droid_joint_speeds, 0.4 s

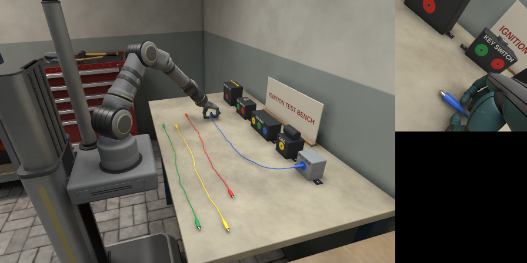R joints -48 39 -9 96 -50 23 94, 498 308 -2, 1 11 -99, 99 -11 0, 10, tips 15 23 90, 14 56 91, 6 37 62. Torso joints 493. Base. Camera 154 -771 535, 21 85 -47, 97 -26 -3

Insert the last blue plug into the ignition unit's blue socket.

[-0.02, 0.01, -0.01, -0.02, 0.01, 0.04, 0.04, 0.95, 0.000, 0.010, 0.000, 0.000, -0.013, 0.000, 0.000, 0.000, 0.000, 0.000, 0.000, 0.000, 0.000]
